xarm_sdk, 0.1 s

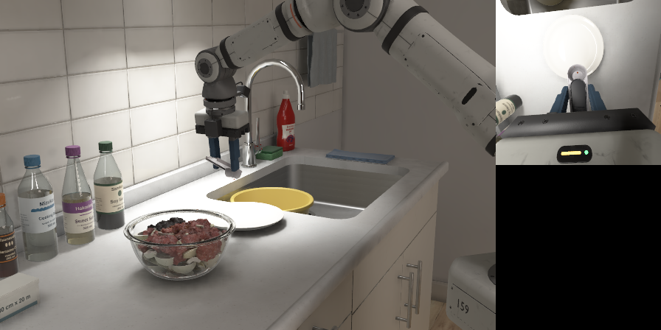R 415 -575 167, -10 -11 -99, -71 71 -1, 36. Camera 698 665 475, -25 -94 -24, -96 26 -1
arm.set_servo_cartesian([414.8, -574.6, 166.6, -179.5, -8.3, -135.2])
arm.set_gripper_position(281)

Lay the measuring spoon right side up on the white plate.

arm.set_servo_cartesian([396.2, -599.9, 147.9, -179.6, -18.4, -135.2])
arm.set_gripper_position(205)
